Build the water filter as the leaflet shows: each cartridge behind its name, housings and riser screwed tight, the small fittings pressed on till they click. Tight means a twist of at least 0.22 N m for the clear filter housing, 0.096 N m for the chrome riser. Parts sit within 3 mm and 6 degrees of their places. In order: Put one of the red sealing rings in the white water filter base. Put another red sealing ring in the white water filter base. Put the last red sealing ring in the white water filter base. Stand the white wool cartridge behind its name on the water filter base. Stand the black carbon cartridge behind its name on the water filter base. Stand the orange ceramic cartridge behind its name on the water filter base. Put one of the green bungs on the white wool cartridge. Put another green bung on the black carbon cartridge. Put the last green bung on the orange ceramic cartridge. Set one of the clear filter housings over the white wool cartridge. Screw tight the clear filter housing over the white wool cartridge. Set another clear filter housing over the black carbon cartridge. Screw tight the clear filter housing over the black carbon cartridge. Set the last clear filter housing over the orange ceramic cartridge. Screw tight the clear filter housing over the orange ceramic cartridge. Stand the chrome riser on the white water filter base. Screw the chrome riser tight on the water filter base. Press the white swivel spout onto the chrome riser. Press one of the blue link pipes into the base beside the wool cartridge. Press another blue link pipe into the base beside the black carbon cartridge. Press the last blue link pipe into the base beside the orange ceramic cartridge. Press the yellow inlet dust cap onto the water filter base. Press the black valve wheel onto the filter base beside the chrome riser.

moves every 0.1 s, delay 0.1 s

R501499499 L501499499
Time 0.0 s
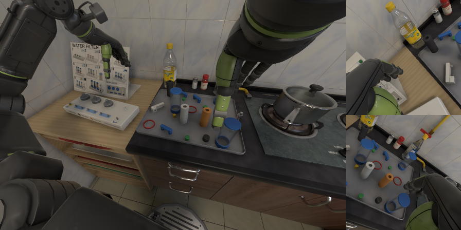C544 R523534293500600501535500594096t515488623i521606624m504606625r487607622l472604602e588493249 L447547362500600500465500406096t515512623i521394624m504394625r487393622l472396602e390545305 E521544

R501498499 L501497499
R501494499e499494500 L501493499e500494500
R501487499e499487500 L501487499e499488499
R501481499e499481501 L501481499e499482499
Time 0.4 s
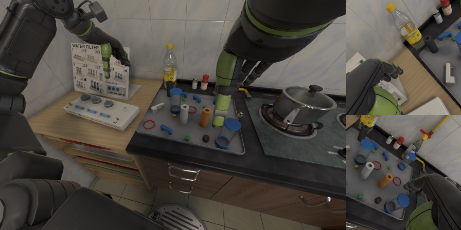C544 R523534293500600500535500594096t515488623i521606624m504606625r487607622l472604602e588492249 L447546362500600500465500406096t515512623i521394624m504394625r487393622l472396602e391545305 E521544

R501477499e499479501 L501477499e500479500
R501473499e499478500 L501473499e502477502
R501474499e498478499 L501473499e501478501
R500477499e499479500 L501476499e500479500
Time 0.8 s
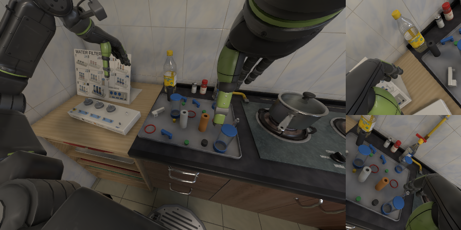C544 R523532293500600500535500594096t515488623i521606624m504606625r487607622l472604602e588492248 L447545362500600500465500406096t515512623i521394624m504394625r487393622l472396602e391545305 E521544

R500481499e499480501 L500480499e499481499
R501481499e500480501 L500480499e499481499
R501479498e500479500 L501478499e500480500
R501477498e499478500 L501477498e500479500
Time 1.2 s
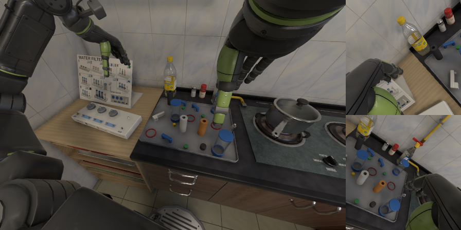C544 R523533293500600500535500594096t515488623i521606624m504606625r487607622l472604602e588492249 L447545362500600500465500406096t515512623i521394624m504394625r487393622l472396602e391545305 E521544

R501477498e499478500 L501477498e500479500
R501478499e499478501 L501477499e499479499
R501479499e499479501 L501478499e499479499
R501480499e499479501 L501479499e499480499
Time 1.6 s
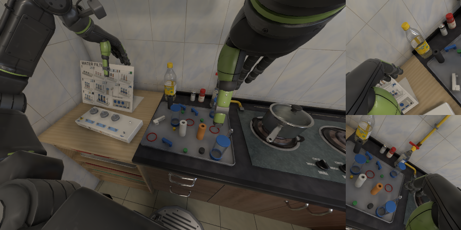C544 R523533293500600500535500594096t515488623i521606624m504606625r487607622l472604602e588493248 L447545362500600500465500406096t515512623i521394624m504394625r487393622l472396602e391546305 E521544

R501479498e499479500 L501479498e499480499
R500478498e499479500 L501478498e499479499
R500479498e499479501 L500478498e499480499
R501480498e499479501 L500479498e499480499
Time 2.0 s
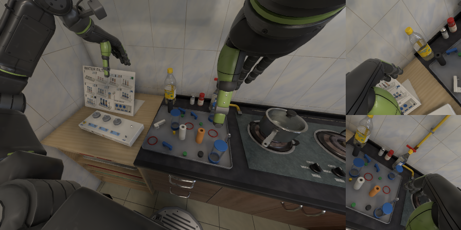C544 R523533293500600500535500594096t515488623i521606624m504606625r487607622l472604602e588493248 L447545361500600500465500406096t515512623i521394624m504394625r487393622l472396602e391546305 E521544

R501482498e500480501 L501482498e498481498
R501487498e500483502 L501487499e498485498
L501493499e498492498
R501498499 L500497498e499498499
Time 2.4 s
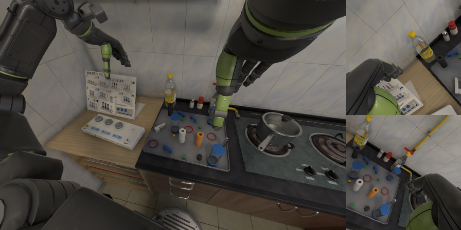C544 R523535293500600500535500594096t515488623i521606624m504606625r487607622l472604602e588493249 L447547362500600500465500406096t515512623i521394624m504394625r487393622l472396602e390546304 E521544

hold
hold
hold
hold
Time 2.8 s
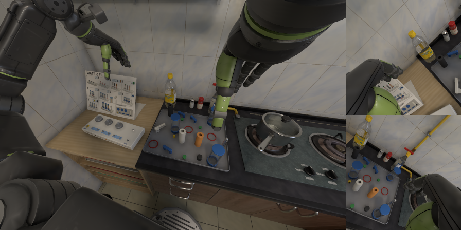C544 R523535293500600500535500594096t515488623i521606624m504606625r487607622l472604602e588493249 L447547361500600500465500406096t515512623i521394624m504394625r487393622l472396602e390546304 E521544

hold
Ri501500500r500487501l500497502
Ri502500500m501500500r500460494l502476507
Ri502500500m502500500r502440468l506444494
Rm502500500r503452451l507441464
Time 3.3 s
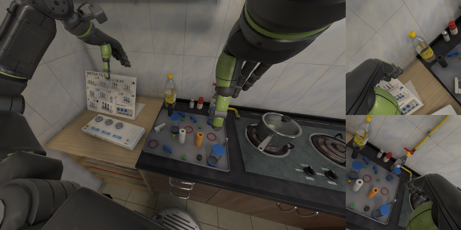C544 R523535293500600500535500594096t515488623i523605624m505606625r487575619l473586609e588493249 L447547361500600500465500406096t515512623i521394624m504394625r487393622l472396602e390546304 E521544

Rr502479456l504466454
Rr501496477l501494469
Rl500501488
hold
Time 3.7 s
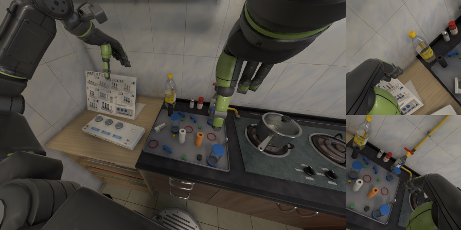C544 R523535293500600500535500594096t515488623i523606624m506606625r490540568l478539562e588493249 L447547361500600500465500406096t515512623i521394624m504394625r487393622l472396602e390546304 E521544

Rr500500499 L500502491497501500500
Rl500500498 L497507480493503501500
L493514469490503501500
L492520460487503501500
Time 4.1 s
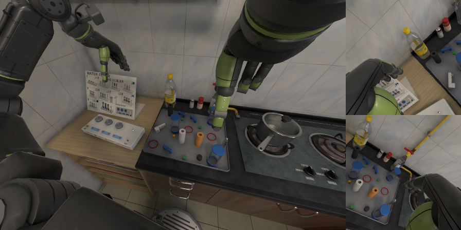C544 R523535293500600500535500594096t515488623i523606624m506606625r490540567l478539560e588493249 L445550354499600491462492408096t515512623i521394624m504394625r487393622l472396602e388547301 E521544

L490525456485502501500
L489529456484501502500
L490531457485498502500
L490534459487496501500
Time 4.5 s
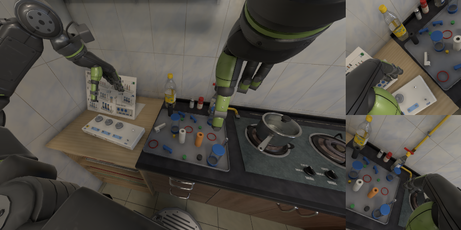C544 R523535293500600500535500594096t515488623i523606624m506606625r490540567l478539560e588493249 L440563335497595470462471412096t515512623i521394624m504394625r487393622l472396602e381551291 E521544

L489537461488495501500
L489539462489493501500
L490541464490491501500
L490542467491491501500e489505461
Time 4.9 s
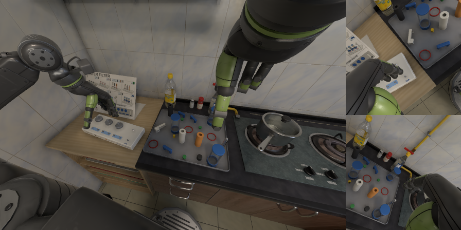C544 R523535293500600500535500594096t515488623i523606624m506606625r490540567l478539560e588493249 L436580319500589455471456415096t515512623i521394624m504394625r487393622l472396602e374553275 E521544

L491544469493490501500e491504461
L492545471494489501500e494501461
L493547473495489502500e496497465
L493549474496489502500e499496469
